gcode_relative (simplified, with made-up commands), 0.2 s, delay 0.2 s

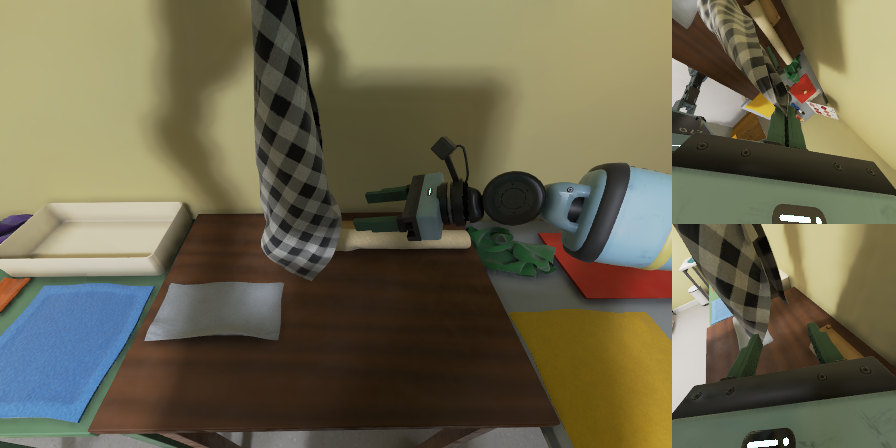R 537 -55 1024, 31 87 -38, 94 -34 -1, 64. L 517 49 1360, 15 -54 -83, 57 -64 52, 2. Base. Head 0 45. Camera 185 0 1337, 71 0 -70, 0 -100 0

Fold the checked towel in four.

T1 G91 G1 X6.6 Y-1.7 Z-0.7 A-0.1 B0.0 C4.3 S64.4
T2 G91 G1 X0.0 Y0.0 Z0.0 A0.0 B0.0 C0.0 S2.3
